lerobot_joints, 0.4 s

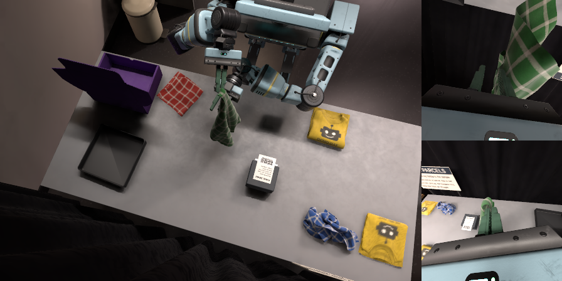R joints 143 21 -48 86 -125 101 30, 610 -128 1285, 85 15 -50, 26 -95 15, 3. L joints 117 -4 -80 98 -1 -88 79, 583 -152 1040, 97 -24 -6, 24 97 -2, 30. Torso joints 294. Base. Camera 1033 4 2142, -28 -12 -95, -28 96 -4
{"right_j1.pos": 143.4, "right_j2.pos": 21.0, "right_j3.pos": -47.8, "right_j4.pos": 85.7, "right_j5.pos": -124.9, "right_j6.pos": 100.8, "right_j7.pos": 30.1, "right_grip.pos": 2, "left_j1.pos": 117.1, "left_j2.pos": -4.1, "left_j3.pos": -79.5, "left_j4.pos": 98.2, "left_j5.pos": -1.4, "left_j6.pos": -88.1, "left_j7.pos": 79.2, "left_grip.pos": 27, "t1.pos": 294.2, "forward.pos": 0.0, "left.pos": 0.0, "turn_left.pos": 0.0}

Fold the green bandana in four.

{"right_j1.pos": 143.4, "right_j2.pos": 21.1, "right_j3.pos": -47.8, "right_j4.pos": 85.7, "right_j5.pos": -124.9, "right_j6.pos": 100.8, "right_j7.pos": 30.1, "right_grip.pos": 5, "left_j1.pos": 117.2, "left_j2.pos": -4.9, "left_j3.pos": -79.6, "left_j4.pos": 97.4, "left_j5.pos": -1.8, "left_j6.pos": -89.5, "left_j7.pos": 79.3, "left_grip.pos": 30, "t1.pos": 294.3, "forward.pos": 0.0, "left.pos": 0.0, "turn_left.pos": 0.0}
